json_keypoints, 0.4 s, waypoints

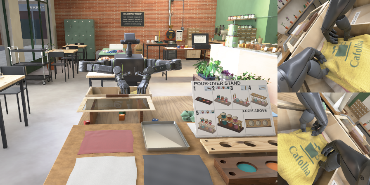R 538 -60 853, 0 0 -100, 90 43 0, 23, tips 15 28 124, 21 66 124, 5 66 125, -12 63 122, -27 65 109. L 553 60 853, 0 0 -100, -82 57 0, 23, tips 15 -28 124, 21 -65 125, 4 -67 125, -13 -63 122, -27 -64 110. Base. Camera 2411 -153 1391, -96 10 -26, 10 99 0
{"right": {"points": [537.9, -60.0, 973.3, 518.2, -68.9, 853.3, 557.2, -50.4, 853.3], "thumb": [15.4, 27.9, 124.4], "index": [21.0, 66.3, 124.5], "middle": [4.6, 65.9, 124.8], "ring": [-12.3, 62.7, 121.7], "little": [-27.4, 64.8, 109.2]}, "left": {"points": [552.8, 60.0, 973.2, 535.6, 72.2, 853.1, 571.1, 47.4, 853.3], "thumb": [15.3, -27.7, 124.1], "index": [21.2, -64.8, 124.9], "middle": [4.5, -67.1, 125.0], "ring": [-12.8, -62.6, 121.9], "little": [-27.5, -64.4, 109.5]}, "base": [0.0, 0.0, 0.000]}

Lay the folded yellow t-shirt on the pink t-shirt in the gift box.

{"right": {"points": [538.7, -60.3, 977.1, 518.0, -69.2, 857.3, 557.5, -50.5, 857.0], "thumb": [15.6, 28.0, 124.5], "index": [21.0, 66.7, 124.9], "middle": [4.5, 67.1, 125.3], "ring": [-12.3, 62.0, 121.7], "little": [-27.3, 64.9, 109.2]}, "left": {"points": [553.9, 59.9, 976.8, 535.4, 72.3, 856.9, 571.2, 47.3, 856.7], "thumb": [15.6, -28.0, 123.8], "index": [21.2, -64.6, 125.6], "middle": [3.5, -67.1, 125.0], "ring": [-12.8, -61.3, 121.9], "little": [-27.5, -63.4, 109.5]}}
